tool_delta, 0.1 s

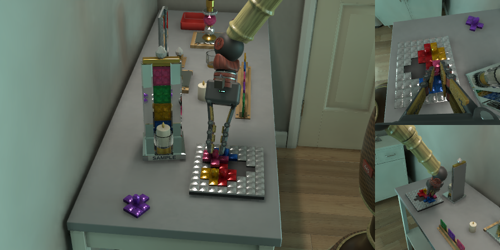R 82 814 1171, -12 82 -57, -98 0 21, 16. Base. Camera 871, 0 54 84, 100 0 0

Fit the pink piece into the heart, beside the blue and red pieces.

R499500502500496500484 B500500500
